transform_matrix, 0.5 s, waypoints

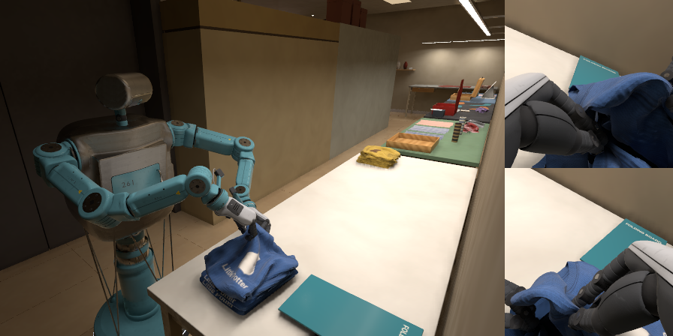R 663 44 945, -16 38 -91, 98 21 -8, 1, tips 15 36 126, 22 52 126, 1 53 126. L 637 101 870, 34 -85 -41, -93 -37 0, 0, tips 13 -45 125, 22 -47 125, 6 -52 126. Base. Camera 1148 -517 1413, -60 73 -34, 77 63 -1
right matrix: -0.156 0.975 -0.157 0.663 0.902 0.205 0.381 0.044 0.404 -0.082 -0.911 0.945; gripper: 0.001; thumb: 0.015 0.036 0.126; index: 0.022 0.052 0.126; middle: 0.001 0.053 0.126
left matrix: 0.150 -0.927 0.343 0.637 -0.378 -0.375 -0.847 0.101 0.914 -0.002 -0.407 0.870; gripper: 0.000; thumb: 0.013 -0.045 0.125; index: 0.022 -0.047 0.125; middle: 0.006 -0.052 0.126
base: 0.000 0.000 0.000

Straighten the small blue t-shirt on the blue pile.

right matrix: -0.156 0.975 -0.157 0.662 0.901 0.206 0.381 0.044 0.404 -0.082 -0.911 0.946; gripper: 0.000; thumb: 0.019 0.075 0.107; index: 0.018 0.027 0.113; middle: 0.005 0.040 0.119
left matrix: 0.150 -0.927 0.343 0.649 -0.380 -0.374 -0.846 0.100 0.913 -0.003 -0.408 0.866; thumb: 0.020 -0.080 0.107; index: 0.018 -0.026 0.114; middle: 0.005 -0.040 0.119
